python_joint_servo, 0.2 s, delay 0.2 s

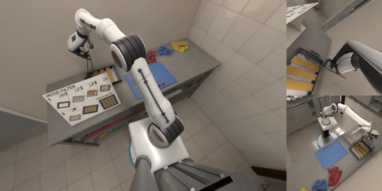R joints -21 39 61 -130 -60 108, 758 374 1141, 35 -2 -94, 4 100 0, 0, tips 21 57 177, 24 73 178, 9 64 89, -14 61 80, -31 59 72. Torso joints 591. Base. Camera 6 138 1640, 47 -15 -87, -31 -95 0
arm.servo_j([-0.374, 0.688, 1.060, -2.270, -1.045, 1.886])
arm.gripper.move(0.000)
arm.move_thumb(0.021, 0.057, 0.177)
arm.move_index(0.024, 0.073, 0.178)
arm.move_middle(0.009, 0.064, 0.089)
arm.move_ring(-0.014, 0.061, 0.080)
arm.move_little(-0.031, 0.059, 0.072)
torso.move(0.591)
base.move(0.000, 0.000, 0.000)

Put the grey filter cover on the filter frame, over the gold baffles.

arm.servo_j([-0.244, 0.659, 1.211, -2.171, -1.024, 1.661])
arm.move_thumb(0.022, 0.070, 0.173)
arm.move_index(0.026, 0.060, 0.174)
arm.move_ring(-0.015, 0.061, 0.080)
arm.move_little(-0.030, 0.059, 0.073)
